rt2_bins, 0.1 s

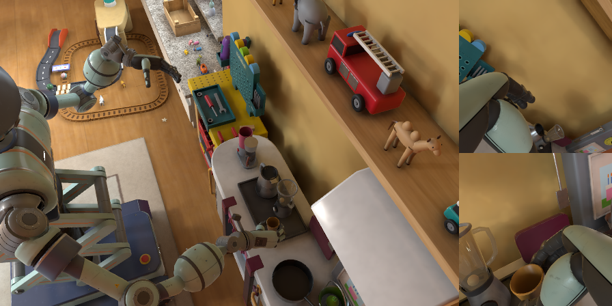R 748 -293 92, 53 56 -63, 76 -65 6, 36, tips 15 19 125, 24 71 126, 6 69 125, -10 43 56. L 524 205 429, 18 -95 -25, -96 -23 17, 96, tips 15 12 123, 21 -106 124, 4 -106 125, -13 -107 122. Camera 407 -784 1318, 20 56 -80, 94 -35 0

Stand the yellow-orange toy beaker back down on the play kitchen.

0 128 127 120 131 128 127 200 128 128 128 128 128 128 128 128 128 128 128 128 128 128 128 128 128 128 0 128 128 128 128 128 128 128 128 128 128 128 128
